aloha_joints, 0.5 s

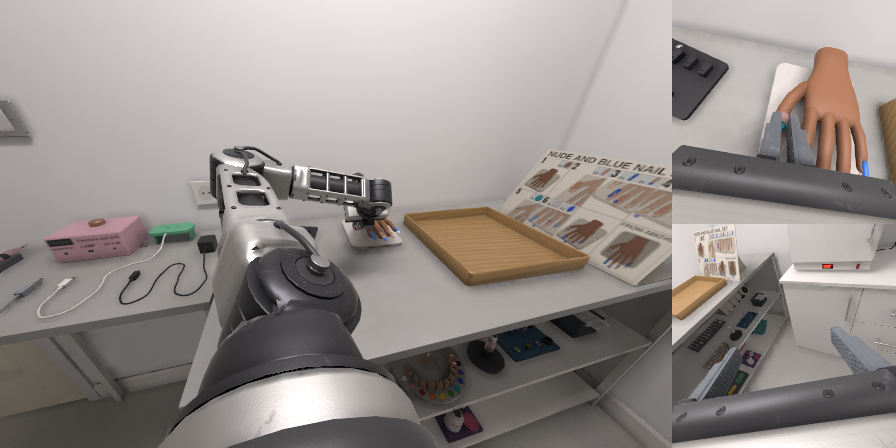R joints -4 60 47 135 -85 75 0, 379 -301 242, 76 49 -42, 55 -84 0, 110. L joints 64 111 -76 109 -134 77 97, 258 692 85, 4 74 -67, 100 -5 0, 9. Torso joints 312. Base. Head 78 27. Camera 59 90 395, 19 87 -45, 98 -21 0
[1.109, 1.943, -1.332, 1.895, -2.339, 1.350, 1.688, 0.08, -0.068, 1.052, 0.812, 2.348, -1.483, 1.302, -0.002, 1.00, 0.312, 0.000, 0.000, 0.000, 1.360, 0.471]

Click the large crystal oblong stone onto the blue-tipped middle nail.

[1.112, 1.950, -1.317, 1.904, -2.330, 1.363, 1.678, 0.21, -0.068, 1.050, 0.813, 2.348, -1.483, 1.303, -0.003, 1.00, 0.312, 0.000, 0.000, 0.000, 1.360, 0.471]
